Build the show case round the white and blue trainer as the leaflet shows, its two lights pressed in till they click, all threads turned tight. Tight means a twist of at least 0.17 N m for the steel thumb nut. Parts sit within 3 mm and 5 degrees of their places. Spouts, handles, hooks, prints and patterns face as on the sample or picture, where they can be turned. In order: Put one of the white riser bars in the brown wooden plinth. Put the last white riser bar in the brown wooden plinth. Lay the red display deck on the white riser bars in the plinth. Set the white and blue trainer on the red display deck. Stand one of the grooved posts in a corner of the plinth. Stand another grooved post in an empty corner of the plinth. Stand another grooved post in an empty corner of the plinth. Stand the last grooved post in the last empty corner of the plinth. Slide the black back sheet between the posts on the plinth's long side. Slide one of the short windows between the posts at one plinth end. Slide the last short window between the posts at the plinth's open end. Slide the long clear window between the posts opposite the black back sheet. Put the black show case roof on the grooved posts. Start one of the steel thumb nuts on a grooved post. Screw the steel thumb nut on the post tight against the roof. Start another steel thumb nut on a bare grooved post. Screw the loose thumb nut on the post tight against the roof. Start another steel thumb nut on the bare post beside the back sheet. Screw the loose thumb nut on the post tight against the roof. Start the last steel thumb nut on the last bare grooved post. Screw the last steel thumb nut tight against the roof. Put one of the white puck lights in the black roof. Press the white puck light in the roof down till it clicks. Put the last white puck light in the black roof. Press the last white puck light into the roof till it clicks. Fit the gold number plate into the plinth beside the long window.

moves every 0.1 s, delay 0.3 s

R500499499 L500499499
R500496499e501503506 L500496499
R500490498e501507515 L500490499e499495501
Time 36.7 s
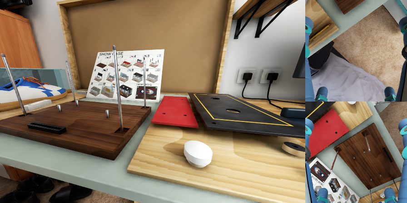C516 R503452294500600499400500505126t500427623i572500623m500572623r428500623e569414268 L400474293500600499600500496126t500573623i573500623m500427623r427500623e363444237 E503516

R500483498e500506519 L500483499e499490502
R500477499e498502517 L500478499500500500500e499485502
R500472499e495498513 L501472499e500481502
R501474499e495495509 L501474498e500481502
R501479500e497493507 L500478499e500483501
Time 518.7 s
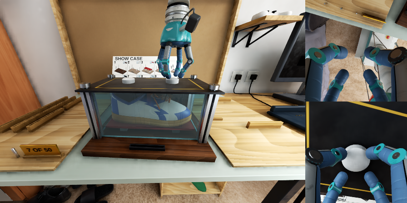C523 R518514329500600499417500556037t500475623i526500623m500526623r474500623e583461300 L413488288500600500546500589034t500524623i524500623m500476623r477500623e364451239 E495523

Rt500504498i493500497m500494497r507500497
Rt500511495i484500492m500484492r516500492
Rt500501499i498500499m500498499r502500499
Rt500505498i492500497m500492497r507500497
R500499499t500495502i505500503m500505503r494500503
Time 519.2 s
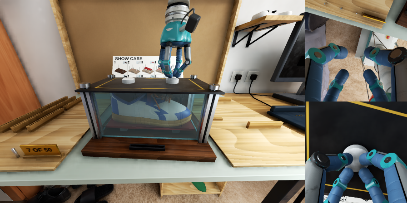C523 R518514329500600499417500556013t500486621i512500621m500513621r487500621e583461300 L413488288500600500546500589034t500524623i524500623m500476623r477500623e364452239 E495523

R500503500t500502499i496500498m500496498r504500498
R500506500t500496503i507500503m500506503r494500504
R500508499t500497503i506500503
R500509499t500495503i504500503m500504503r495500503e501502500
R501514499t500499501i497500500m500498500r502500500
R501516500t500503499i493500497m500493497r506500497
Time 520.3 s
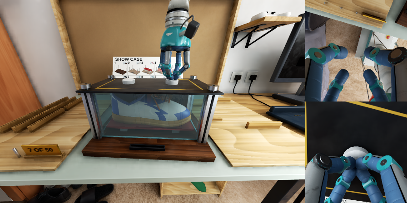C523 R518516330499600500417500556004t500491619i507500620m500508620r493500620e583461301 L413488288500600500546500589034t500524623i524500623m500476623r477500623e364452239 E495523

R500489500t500499501i501500500m500499500r499500500
R500489499t500495503i507500503m500506503r493500503
hold
hold
Rm500503501
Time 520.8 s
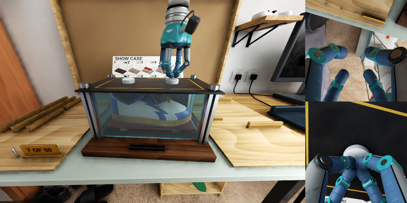C523 R518514329500600499417501556005t500490620i508500620m500508620r492500620e583460300 L413488288500600500546500589034t500524623i524500623m500476623r477500623e364451238 E495523

R500498499
R500493499
R500487499
R500484499
R500485499
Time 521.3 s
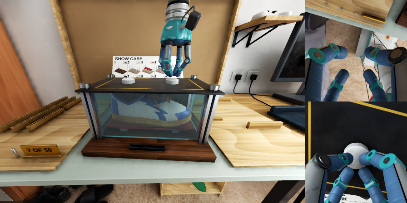C523 R518513329500600499417501556016t500485623i514500623m500514623r486500623e583460300 L413488288500600500546500589034t500524623i524500623m500476623r477500623e364452239 E495523

R500491499
hold
hold
B499500500
B490500500
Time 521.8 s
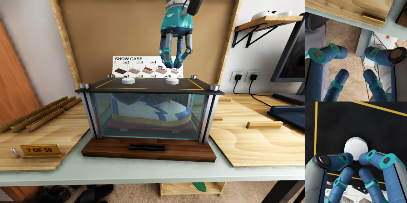C523 R518507329500600499417500556016t500485623i514500623m500515623r486500623e583457300 L413488288500600500546500589034t500524623i524500623m500476623r477500623e364452239 E495523

B476500500
B465500500
B462500500
B470500500
B484500500
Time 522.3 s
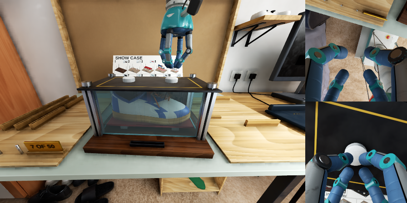C523 R518507329500600498417501556016t500485623i514500623m500515623r486500623e583457296 L413488288500600499546501589034t500524623i524500623m500476623r477500623e364451235 E495523

hold
hold
hold
hold
hold
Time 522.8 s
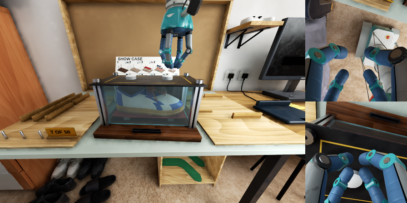C523 R518507329500600499417500556016t500485623i514500623m500515623r486500623e583457300 L413488288500600500546500589034t500524623i524500623m500476623r477500623e364452238 E495523

hold
R510498495t500493500i507500500m500507500r493500500 L501502502500497499500t500501500i501500500m500499500r499500500
R522496489t500485500i516500500m500515500r484500500 L503506504501493498500
R534495485t500478500i523500500m500522500r477500500 L505511506501489497500
R542494481t500475499i527500500m500526500r473500500 L506514509501486496500
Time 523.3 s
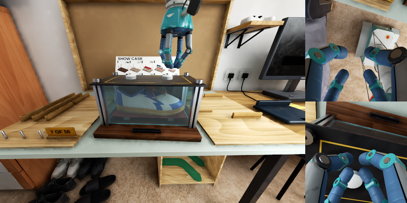C523 R518507329500600499417500556016t500485623i514500623m500515623r486500623e583457300 L413488288500600500546500589034t500524623i524500623m500476623r477500623e364452238 E495523

R547494478501500500500t500474499i528500500m500528500r472500500 L506516510501484496500
R548494478t500474500i528500500m500529500r472500500e547493476 L507515510501483496500
R548494478t500473500i528500500m500529500r472500500 L507515510501483495500
R548494477500500499500t500483500i520500499r480500499 L506516510501483495500
R549494477t500491500i511500499r489500499 L506516510501483496500
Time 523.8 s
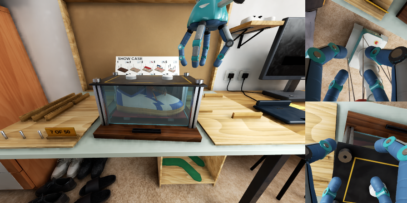C523 R537505320499600499417500556075t500455623i544500623m500543624r456500623e603456293 L415495293505600502525497597036t500525623i525500623m500475623r476500623e364454240 E495523

R549494478t500497500 L506515510501484496500
R547494479 L506515510501484495500
R542494480 L506515510501483495500
R533496484 L506515510501483496500
R522497490 L506515509502484496500
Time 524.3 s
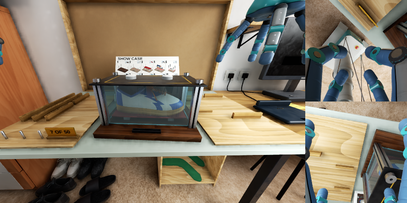C523 R561503309500600500417500556126t500428624i572500623m500572624r428500623e627454275 L419503299512599506496494600036t500525623i525500623m500475623r476500623e364458243 E495523

R511498495500500499500 L506516510502484495500
R503498498 L506516510501483495500
L506515510501483496500
L507517510501484496500
L507520511501484495500e502506506
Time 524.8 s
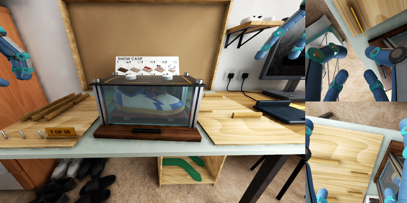C523 R579501301500600500417500556126t500427623i573500623m500572624r427500623e637452260 L423513305518597514461494592036t500525623i525500623m500475623r476500623e364462245 E495523

L506525510501484496500e503510508
L505531507501488497500e502515507
Re500497499 L504538504501493498500
L501540502
L500537500
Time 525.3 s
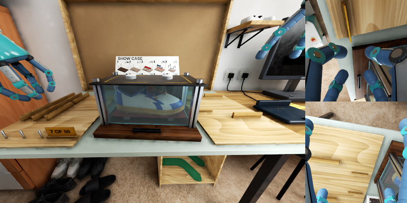C523 R579501301500600500417500556126t500427623i573500623m500572624r427500623e637452260 L426525312520596521434497575036t500525623i525500623m500475623r476500623e365467249 E495523

L500530499
L500521499
L500510499
hold
hold
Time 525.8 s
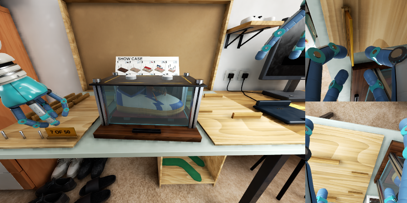C523 R579501301500600500417500556126t500427623i573500623m500572624r427500623e637452260 L427545313520595523430498571036t500525623i525500623m500475623r476500623e366476252 E495523

hold
L500505499500499500500
L500512499
L500515499
L500513499
L500507499
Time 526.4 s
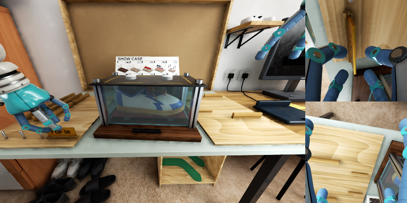C523 R579501301500600500417500556126t500427623i573500623m500572624r427500623e637452260 L427549313520595523430498571036t500525623i525500623m500475623r476500623e366479252 E495523

hold
hold
Lt500496500i495500500m500505500r505500500
Lt500495500m500506500
Lt500495500i494500500m500506500r505500500
Lt500495500i494500500m500506500r506500500
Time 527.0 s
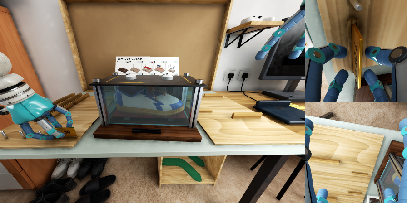C523 R579501301500600500417500556126t500427623i573500623m500572624r427500623e637452260 L427555313520595523429498570036t500524623i525500623m500476623r476500623e367482253 E495523

Lt500495500i494500500m500506500r506500500
Lt500495500i494500500m500506500r506500500
Lt500495500i494500500m500506500r506500500
Lt500495500i494500500m500507500r506500500
Lt500495500i494500499m500507499r506500499
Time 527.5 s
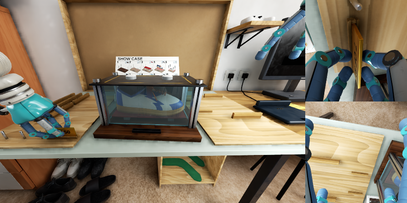C523 R579501301500600500417500556126t500427623i573500623m500572624r427500623e637452260 L427555313520595523429498570019t500516623i516500624m500484624r484500624e367482253 E495523

Lt500495500i493500499m500507499r507500499
Lt500497498i494500497m500506497r506500497
L500499499t500491494i486500491m500515490r515500491
Lt500486490i478500484m500523483r523500484
Lt500484490i476500484m500525483r524500483
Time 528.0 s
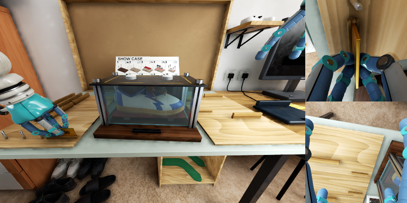C523 R579501301500600500417500556126t500427623i573500623m500572624r427500623e637452260 L427555313520595523429498570007t500510624i510500624m500490625r489500625e367482253 E495523

Li477500484m500524483
Lt500486491
hold
hold
L500487501
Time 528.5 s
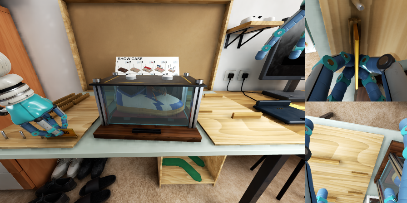C523 R579501301500600500417500556126t500427623i573500623m500572624r427500623e637452260 L427555312520595523429498570003t500509622i509500623m500492623r491500623e367482253 E495523

L503476500
L516473495
L531479489500502500500
L543487486500503500500
L550495485500503500500e519506526
L553498487500503500500e527507532
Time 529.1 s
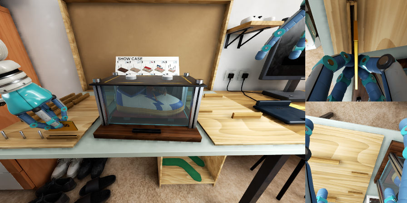C523 R579501301500600500417500556126t500427623i573500623m500572624r427500623e637452260 L432547311520595523429498571003t500508622i508500623m500492623r491500623e367479253 E495523

L553499491499502500500
L554500497499502500500
L554500504500502500500
L553500510
L550501515
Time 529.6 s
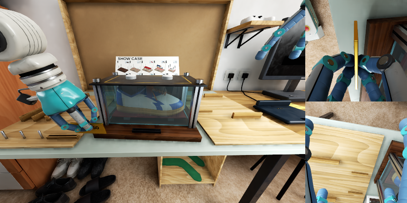C523 R579501301500600500417500556126t500427623i573500623m500572624r427500623e637452260 L460545305521595521433498574003t500508622i508500623m500492623r491500623e379482268 E495523

L548501517e547504522
L545501517
L535500513
L523499508
L510498504
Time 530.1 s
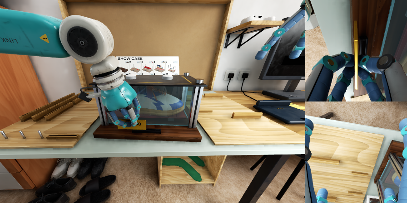C523 R579501301500600500417500556126t500427623i573500623m500572624r427500623e637452260 L488546313521595521434498575003t500508622i508500622m500492623r492500623e404487284 E495523

L503498501
hold
hold
L499499499499500499500
L499499499497500498500
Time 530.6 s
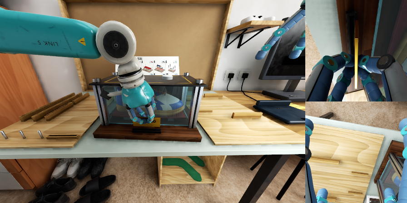C523 R579501301500600500417500556126t500427623i573500623m500572624r427500623e637452260 L496546317522595521434498575003t500508622i508500622m500492623r492500623e416488287 E495523

L499499500497500498500
L500499500497500498500
L500499500496500498500
L499499499496500498500
L499501499
L500503499499500499500
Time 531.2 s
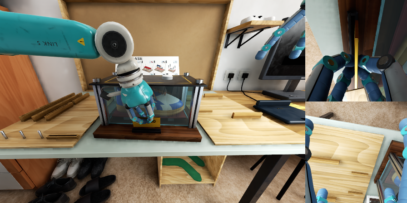C523 R579501301500600500417500556126t500427623i573500623m500572624r427500623e637452260 L496547317525595517434503575003t500508622i508500622m500492623r492500623e414489287 E495523

L500502499
hold
hold
L500499499
L499500499
